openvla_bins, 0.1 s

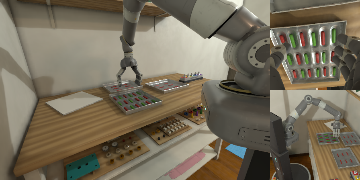R -37 -52 874, 3 95 32, 94 -14 32, 105, tips 0 -70 176, 30 58 178, 0 58 178, -30 57 178. Base. Camera 332, -3 -95 -32

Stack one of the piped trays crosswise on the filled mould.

127 128 131 128 136 131 142 128 131 128 128 125 128 128 125 128 128 125 128 128 128 128
